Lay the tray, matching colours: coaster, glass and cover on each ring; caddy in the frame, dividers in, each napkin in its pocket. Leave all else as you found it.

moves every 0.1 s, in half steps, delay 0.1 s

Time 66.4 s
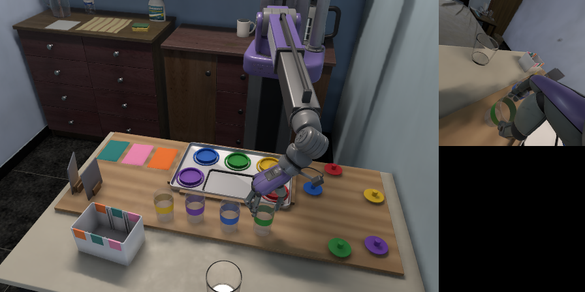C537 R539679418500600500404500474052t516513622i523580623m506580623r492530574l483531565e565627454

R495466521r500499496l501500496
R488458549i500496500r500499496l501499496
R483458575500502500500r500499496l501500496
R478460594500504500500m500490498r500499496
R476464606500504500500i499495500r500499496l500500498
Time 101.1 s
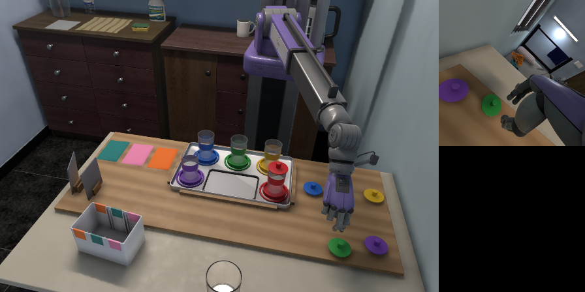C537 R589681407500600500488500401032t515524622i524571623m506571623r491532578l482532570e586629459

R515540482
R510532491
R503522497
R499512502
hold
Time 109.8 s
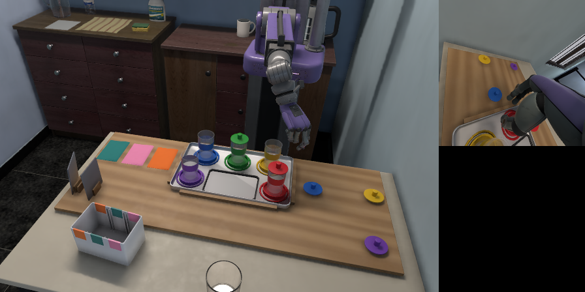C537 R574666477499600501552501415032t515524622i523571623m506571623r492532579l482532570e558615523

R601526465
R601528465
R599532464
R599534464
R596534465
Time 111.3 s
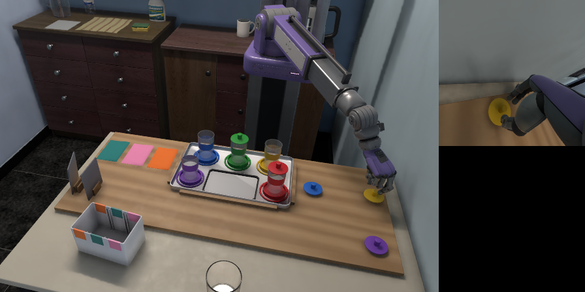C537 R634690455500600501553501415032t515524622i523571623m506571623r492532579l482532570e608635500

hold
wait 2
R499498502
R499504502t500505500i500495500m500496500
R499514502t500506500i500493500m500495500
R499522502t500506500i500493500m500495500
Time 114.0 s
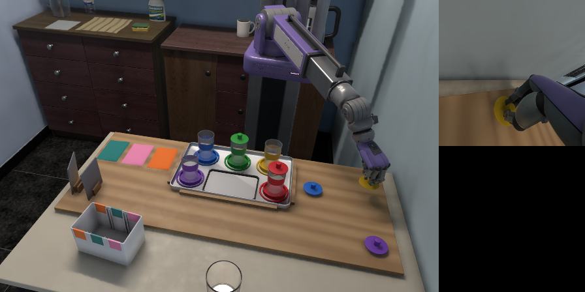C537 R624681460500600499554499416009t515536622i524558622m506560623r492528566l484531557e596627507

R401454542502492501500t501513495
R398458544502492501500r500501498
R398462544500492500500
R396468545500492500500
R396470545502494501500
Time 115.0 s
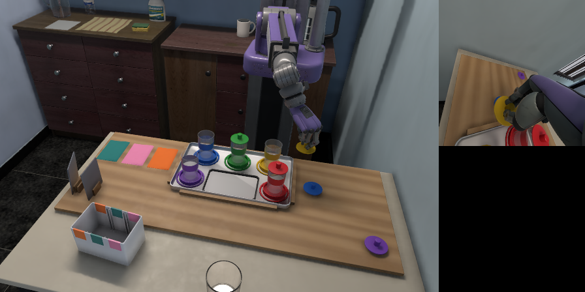C537 R573665481501600499565499424008t515536622i523558622m506560623r492529565l484531556e552615527

R419494534502492501500
R431500527
R444504523
R463510517
R477512511
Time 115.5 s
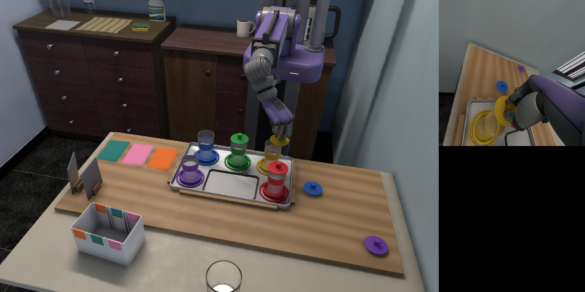C537 R555665489501600500568499426008t515536622i523558622m506560623r492529565l484531556e539615531

R487508506
hold
hold
hold
R500506500
R502512501
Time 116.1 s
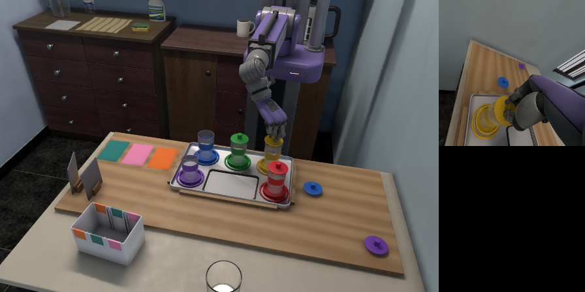C537 R553667490500600500568500426008t515536622i523558622m506560623r492529565l484531556e538616532

R501514503
R501512503
hold
R499502502
Rt501512496m499492496r499500498
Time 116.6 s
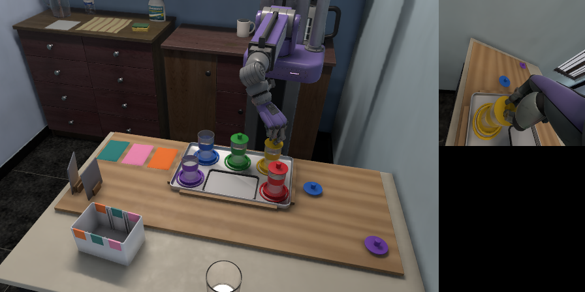C537 R553670490500600500568500426008t515536622i523558622m506560623r492529565l484531556e538619532

hold
hold
Rt501506498i500498499m500497498r500500499
R499500502t500501500i500501500m501501500r501500500
Rt500499500
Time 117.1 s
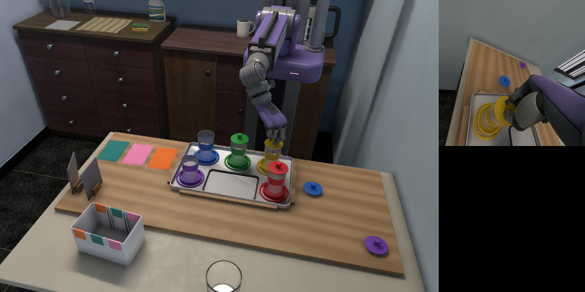C537 R553670490500600500568500426009t515535622i524558622m506560622r492529565l483531556e538619532

Ri500501500m500501500
Rt500499499i500501500m500501500r499500500
Ri500502500m500501500
Rt500496500i500505501m500505500l500500501
R499496502t500493500i500509501m500508500r499501506l499500506
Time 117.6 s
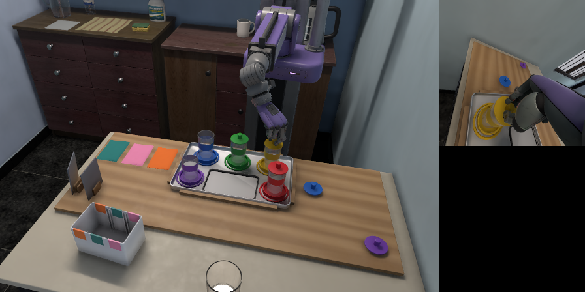C537 R553670490500600500568500426013t515533622i524561622m506562623r492529565l483531557e538619532

R499480502t500491500i500509500m500508500l500499507
R503464499i500507500l500501508
R515454488499502502500i500505500r500501503
R527456476500506500500r500501503l500501503
R536472468500518500500r500501503l500501502
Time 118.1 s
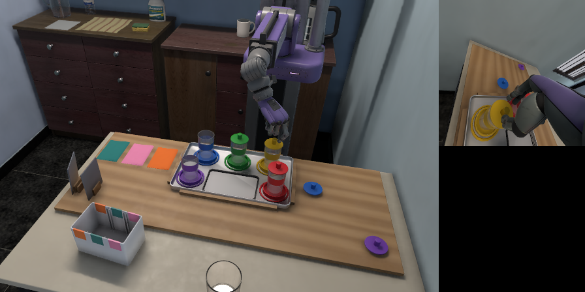C537 R555663488500600500567500426032t515524622i524572624m506571623r492530573l482531565e541612530

R542496464500532500500r500501503l500501502
R551520456498538499500r500501503l500501502
R560536449498540499500l500501504
R566550444498540499500
R565560446498538499500
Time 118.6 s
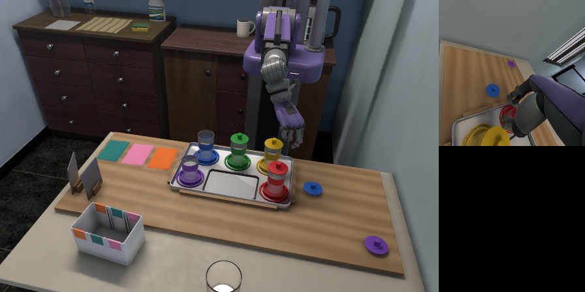C537 R568666477500600501543501410033t515524622i524573624m506571623r492531578l482532569e557617524

R559564452498536499500
R550562458498536499500l500500501
R541554467498532499500
R532546475497526501500
R524540481499516502500
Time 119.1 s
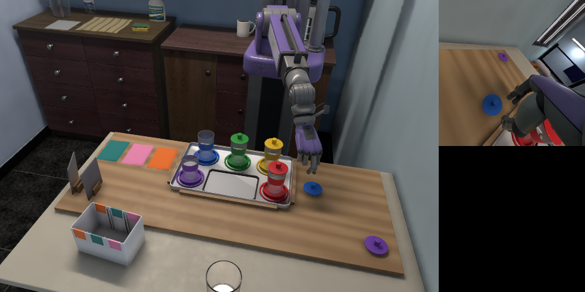C537 R581681465500600500515500401033t515524622i524573624m506571623r492532578l482532570e573629517

R520538484500506500500
R513532487
R508524494
R503512499
hold
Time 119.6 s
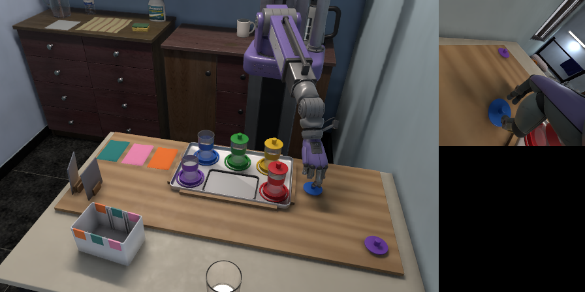C537 R586690462500600500510500401033t515524622i524573624m506571623r492532578l482532570e577635514

R499500502
hold
hold
R497508501t500503500i500487498m500497500
R497518501t500504500i500486498m500495500
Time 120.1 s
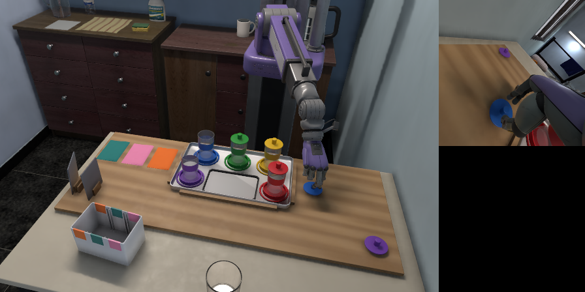C537 R586690462500600500510500401033t515524622i524572624m506571623r492532578l482532570e577636514

R497524501t500504500
R499518502t500504500i500497499m500495500
R499510502t500503500m500495500
Rt500504500i500501500m500495500
Rt500504500i500506501m500495500
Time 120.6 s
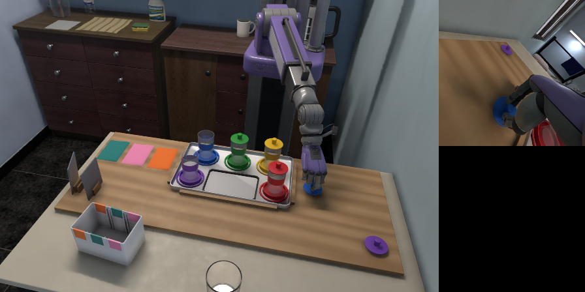C537 R586695462500600500510500401017t515530622i524560622m506563623r492532578l482532570e577639514

Rt500504500m500495500
Rt500504500m500495500
Rt501500500i500502500m500499500
Rt500505499i500499500m500498499r500499499
Rt501508498i499497500m500497498r500499496l501499497
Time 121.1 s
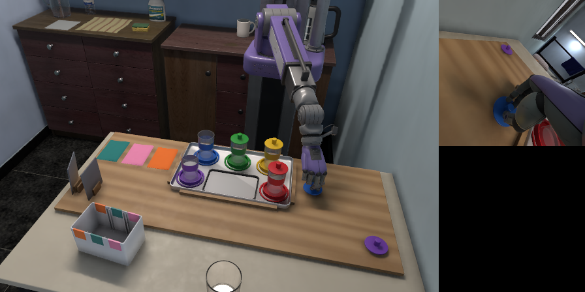C537 R586695462500600500510500401015t515532622i524565623m506559623r492532578l482532570e577639514

Rt500508497
Rt500507498i500497500m500494498r500499496l502499496
Rr500499496l502500496
R497488501t499506498i500498499m499493497r500499496l502500496
R497470503t499508497i500497499m499492497r500499496l501499496
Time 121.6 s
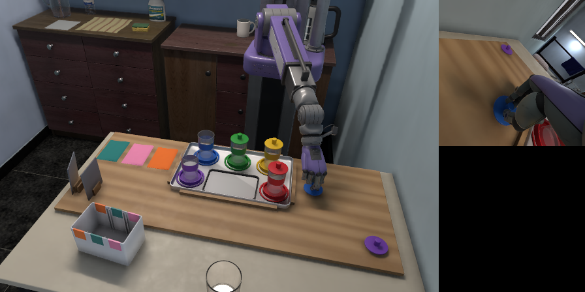C537 R586695462500600500510500401010t516535622i523562623m507559623r492530573l483531564e577639514

R494448504r500499496l500499496
R490424505r500499496
R477412511r500499496l500500498
R457408519r500499496l501501498
R435414529t499510497i499498500m500492497r500500496
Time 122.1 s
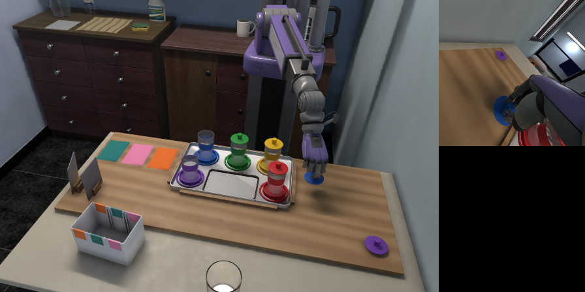C537 R583679463500600500510500401009t516536621i524561622m506558623r492528568l483530559e573624516

R418430535t499511496i499497499m500491496l500501498
R409444539t499512496m500490496r500500497
R404450541
R401452542r500500497
R400458544
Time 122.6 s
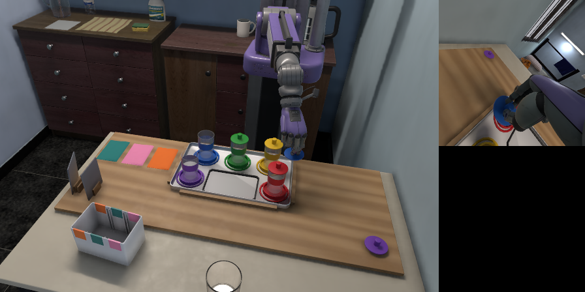C537 R561663472500600500510500401009t516536622i523560622m507558624r492528565l483531556e555612526

R401466542
R398474544
R396482545t498510496i500498500
R393490546t498511496m499490495
R396500545t499512496i500497500m499489495
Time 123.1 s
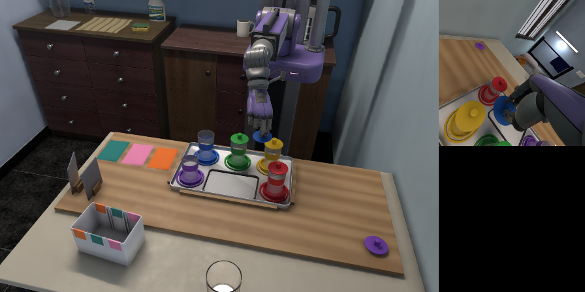C537 R536656483500600500510500401009t516536622i523560622m507559624r492528563l483531556e534607536

R396510545
R398518545
R400520544
R408522540
R418522535
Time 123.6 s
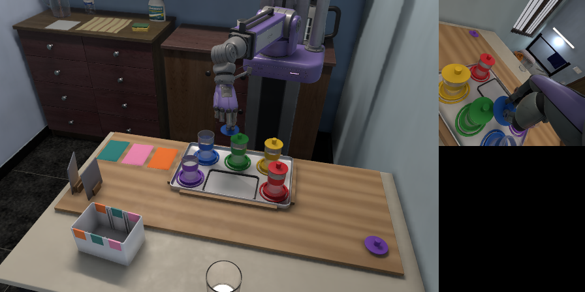C537 R510660494500600500510500401009t516535622i524560622m507558623r492528563l483531556e514611544

R430522531
R445520526
R460518518t499510496i499500500m499490495
R475518511t498508497i500501500m499491496
R487514506
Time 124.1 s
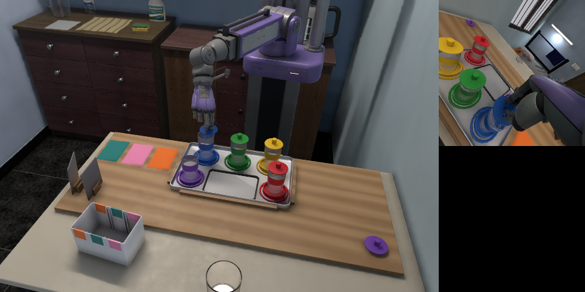C537 R495665500500600500510500401009t516535622i523560622m507558623r492528563l483531556e504615548

hold
R499500502i500499500
Rt499509497i499498499
hold
R499500502t499510497
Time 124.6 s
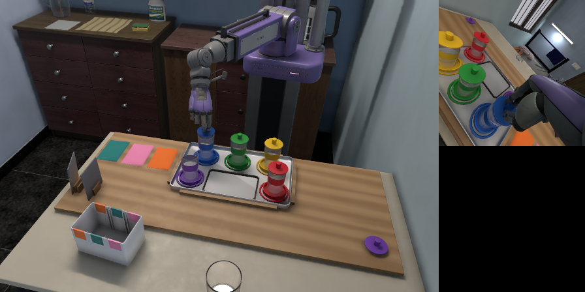C537 R494667501500600500510500401009t515535622i523560622m507558623r492528563l483531556e503616548

R499506502497500501500
R501512503495500502500
R501514503495500502500
R501512503497500503500
hold
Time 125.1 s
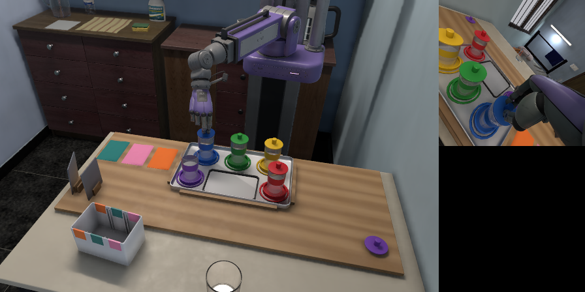C537 R494669501498600497510498401009t515535622i523560622m507558623r492528563l483531556e504619549

hold
hold
R500500500t499505498i500499500m499495498r500500499
Rt500499500i500501500m500499500r500500499
Rm500501500r499500500
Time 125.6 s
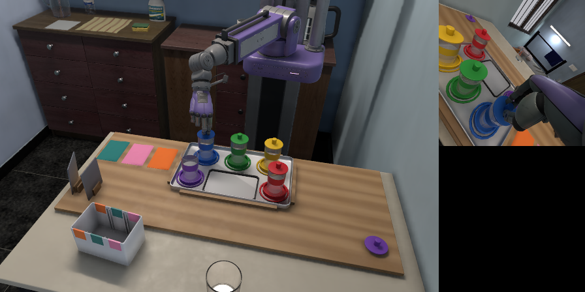C537 R494670501498600497510497401011t515534622i523560622m507559624r493528563l483531556e505619549

Ri500501500r499500500
R499500502t500499500i500501500m500501500r500500499
Ri500502500m500501500r501500500
Rt500495499i500505500m500505499l500500501
R500496500t500492500i500510501m500511499r500500503l500499505
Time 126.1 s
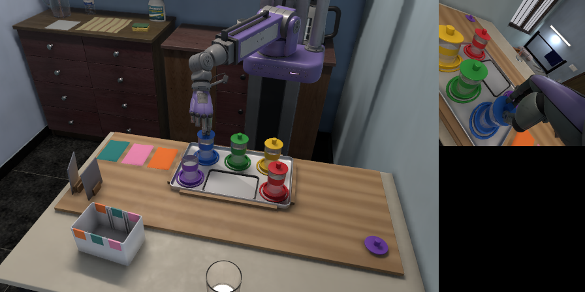C537 R494670501498600497510497401016t516532622i523564622m507562624r493528564l483531556e504619549

R500480500t500492500i500510501r499501509l500500509
R504462499r499501507l500500508
R522446486m499502500r499501505l500501508
R542442470i501500500r499501503
R565456450i500499500r499501503l500502505
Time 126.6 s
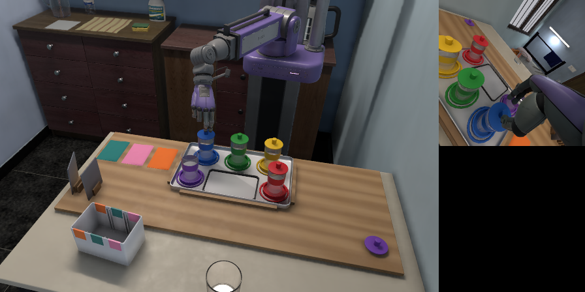C537 R499661498497600497510497401033t515524622i523573623m506571623r492530574l482531567e508612547

R580474439i500498500r500501503l500501502
R591488432i500498500r500501502l500501502
R592492430l500501502
R591494432
R591494432501500498500
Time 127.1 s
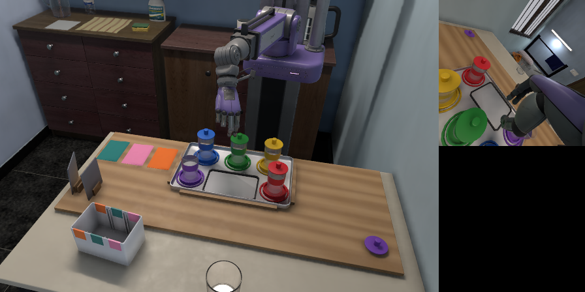C537 R520657481497600498510498401032t515524622i524571623m506571623r491531578l482532570e525608533

R592496430
R591498432
R590502434
R591504432
R591510432499500497500
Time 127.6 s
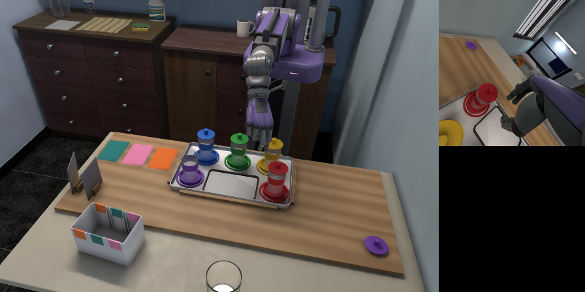C537 R544657463498600499510499401032t515524622i524571623m506571623r491531578l482533570e543608516

R588512433
R588516433
R588520433
R588526433
R588528435501500498500
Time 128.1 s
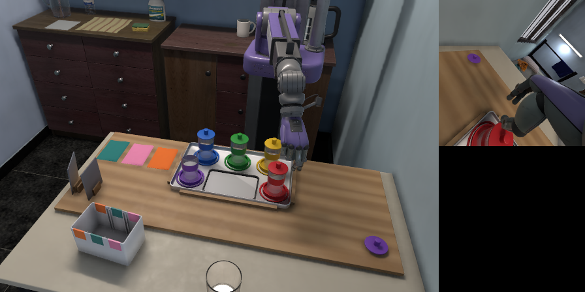C537 R567662445498600499510499401032t515524622i524571623m506571623r491531578l482533570e562612498

R585530436
R583534435
R583538435
R585540438
R585542438
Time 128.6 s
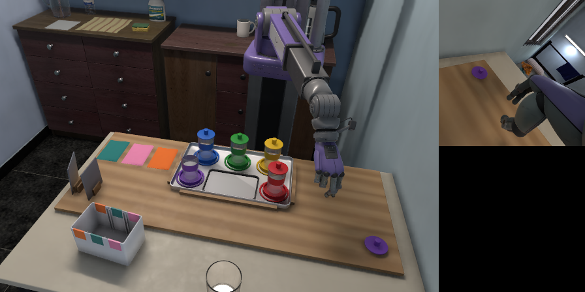C537 R589672428499600500510500400032t515524622i524571623m506571623r491531578l482533570e580621481

R582540439
R580538439
R579538440501500498500
R573534447
R562532454
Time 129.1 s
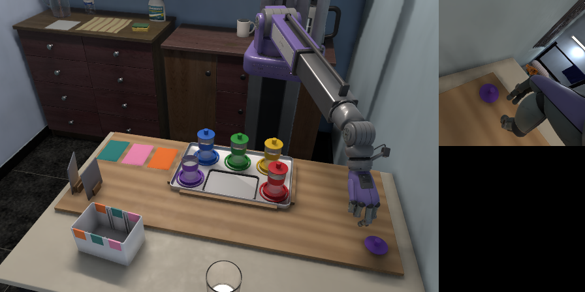C537 R610683413499600500510501400032t515524622i524571623m506571623r491531578l482533570e598629464

R548530464
R537526472
R525522483
R514518490
R505510498
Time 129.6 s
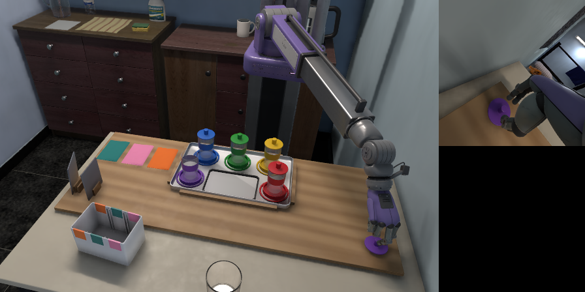C537 R619690406499600500510500400032t515524622i524571623m506571623r491531578l482533570e606636457

hold
hold
hold
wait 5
R497508501t500504500i500496500m500496500
R497518501t500505500i500495500m500495500
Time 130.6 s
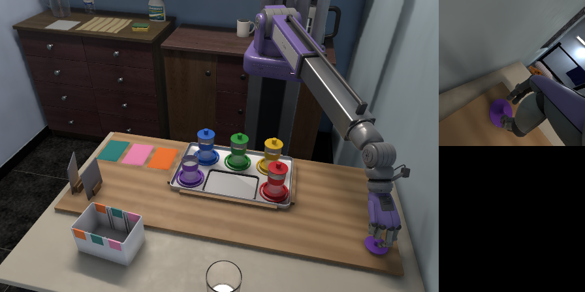C537 R619691405500600500510500400031t516524622i524570623m506570623r491531578l482533570e606637457

R499522502t499505500i500495500m500495500
R499516502t499505500i500495500m500495500
R499508504t500504500i500495500m500495500
Rt500504500i500495499m500495500
Rt500504500i500495499m500495500
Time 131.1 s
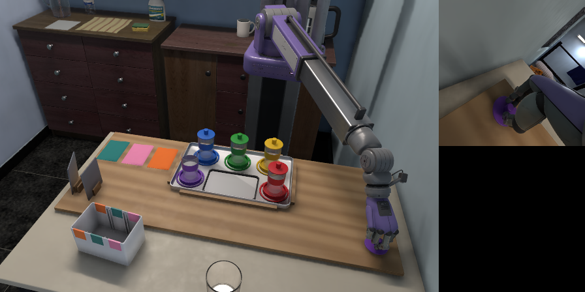C537 R619695406500600500510500400015t515532622i524562623m506562623r491531578l482533570e606641457

Rt500505500m500495500
Rt500502500i500499500m500495500
Rt500499500i500504501
Rt501506498i499501500m500498499l501500500
R499498502t501511496i499498499m500496497r500499496l501499497
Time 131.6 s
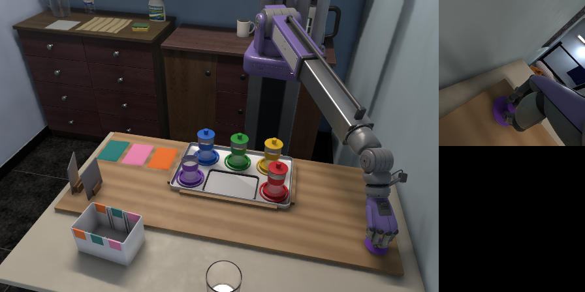C537 R619695406500600500510500400012t515533622i524562623m506558624r491531578l482533570e606641457

Rt501508497i500498499m500498498l502499496
Rt500506498i500498500m500496498r500499496
Rt500507498i500496500m500495498r500499496l501499496
Rt500508497i499495499m500494497r500499496l501499496
Ri499496499m500494498r500499496l501500496
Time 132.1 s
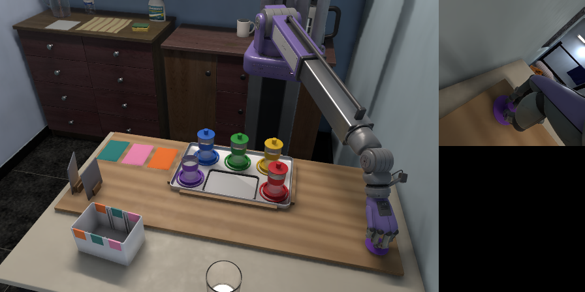C537 R619695406500600500510500400009t516536622i524561623m506558623r492530572l483531564e606641457

R495488502t500509497r500499496l501500496
R487474506r500499496l501500496
R468462512r500499496
R442456520r500500496l500500498
R419458527501504498500
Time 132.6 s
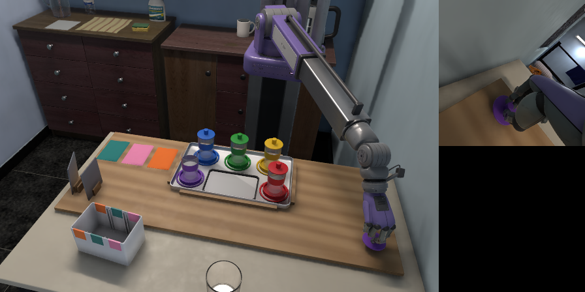C537 R613689407500600500510500400009t516536622i523561622m507558623r492528567l483531558e601636459

R404464535501510498500r500500497l500500499
R397466537500512500500
R392466537499512502500
R393466535499510502500m499494497r500501497
R395468536500508500500
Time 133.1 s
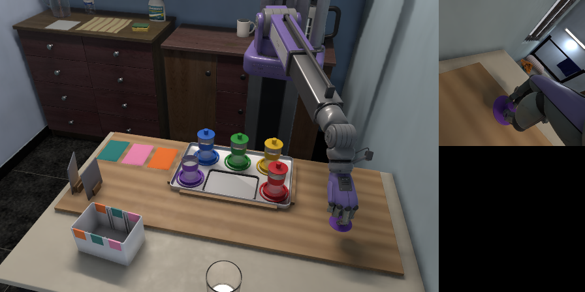C537 R587681416500600500501500400009t516536622i523561622m507558623r492528565l483531557e580628469

R394470538500508500500
R393470540500508500500
R393470542500508500500
R394472544500508500500
R395474547501510503500
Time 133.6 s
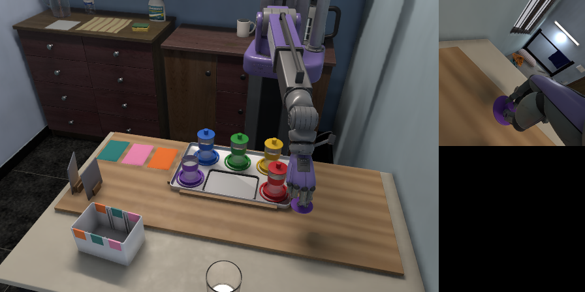C537 R560674426501600499494499400009t516536622i523561622m506557623r492529564l483531556e559622479

R397476549502510501500
R398478552500508500500
R398478552500508500500t499508497m500495498
R397480556499508502500
R400482557499508502500
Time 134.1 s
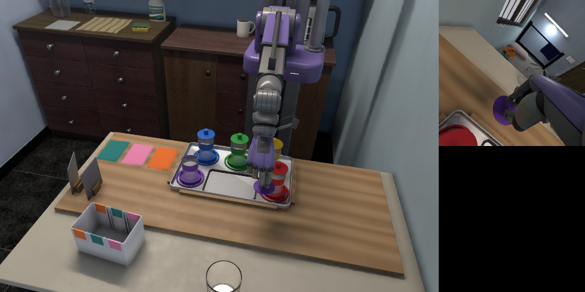C537 R534669438500600499486500401009t515536622i523561622m506558623r492529564l483531556e539618491

R401486561500510500500
R403486562502510501500
R402488564502508501500
R402488564500508500500t500509497i499495499
R404488564500508500500t500508498
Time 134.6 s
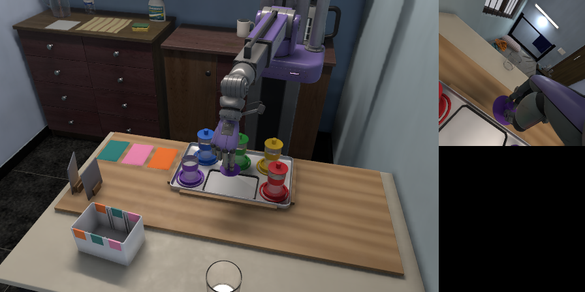C537 R510666454501600499479500402008t514536621i524561623m506557622r492529564l483531556e520616506

R407490563501510503500
R413492557501510503500t501509497
R423494552500510500500
R434496545500508500500t502510496m500495498
R445500538t501508497i500496499m500496498
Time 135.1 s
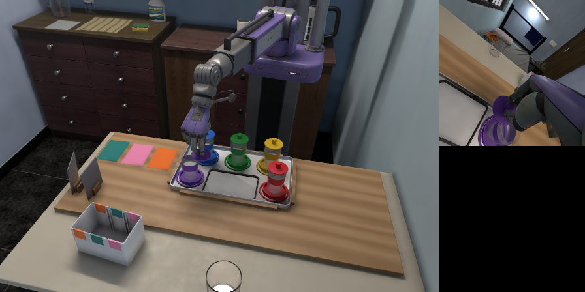C537 R489665467501600499471499404008t514536622i523561622m506556622r492529564l483531556e505614517

R459504528
R474510521
R485510512i499496499
hold
hold
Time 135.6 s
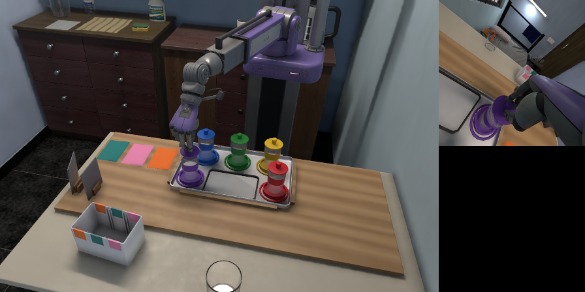C537 R482667472500600500471500404008t514536622i524561622m506557622r492529564l483531556e500616521

hold
Rt502507498
hold
R502498501
R502500501
hold
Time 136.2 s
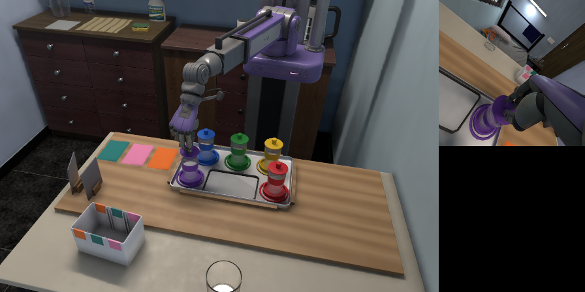C537 R482667471500600500471500404008t515536622i524561623m506556622r492529564l483531556e500616521

hold
hold
R501504504
R500512506
R498514506
R499512504
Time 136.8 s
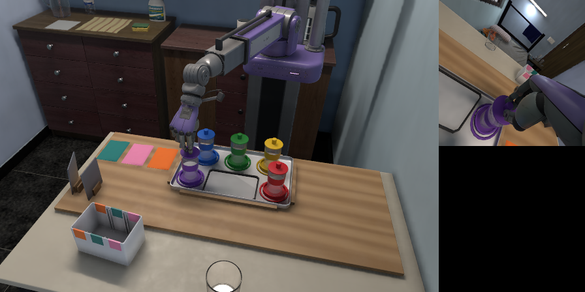C537 R482669472500600500471500404008t515536622i524561623m506556622r492529564l483531556e500618521

Ri499495499m500497499
hold
hold
Rt501509498i499494499m499496499
hold
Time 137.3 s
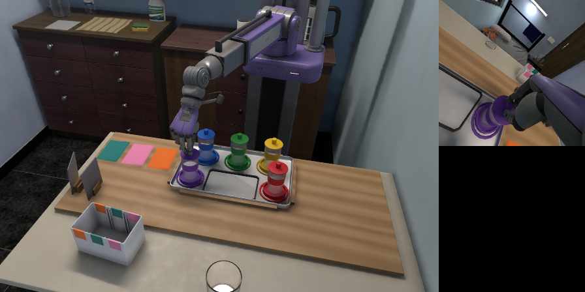C537 R482670472500600500471500404008t515536622i524561622m506556622r492529564l483531556e500619521

R499500502t501505498i499498499m500498499r500500499
Rt500500499i500501500m501501500r500500501
Rt500499499r499500500
Ri500501500m500501500r500500499
Rt500499500i500501500m500502500r500500499
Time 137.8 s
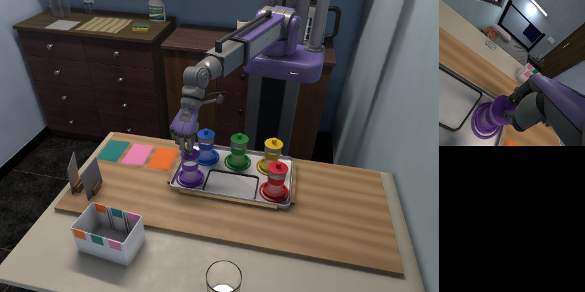C537 R482670472500600500471500404010t515534622i524562623m507557623r492529564l483531557e500619521

Ri500501500
Rt500495500i500505500m500506500r500500501l500500501
Rt500492500i500509500m500510500r500500505l500500502
R500490500t500490500i500510500m500512500r499501510l500500508
R499472497t500489500i500510500m500512500l500500506
